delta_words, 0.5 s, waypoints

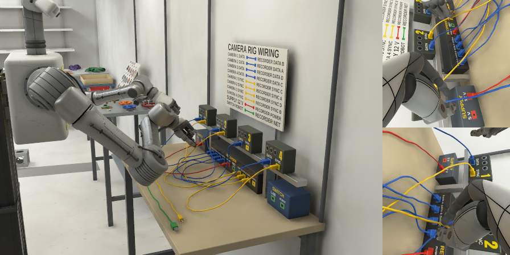R 9 524 1638, 66 75 -3, 10 -4 99, 0, tips 17 39 132, 18 62 133, 7 47 79, -11 43 70. L -84 468 1892, 45 77 45, -71 0 71, 4, tips 16 -36 133, 17 -65 135, 7 -47 80, -11 -43 71. Base. Camera 652, 0 27 96, 100 0 0

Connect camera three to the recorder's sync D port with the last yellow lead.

R left 14 down 18 near 191 tipaway 4 cw 24 tipright 2 open 10t499493502i499507502m500500501r500500500 L left 68 down 42 near 20 ccw 23 open 6t499504501i499495501m500500500r500500501 B500500500
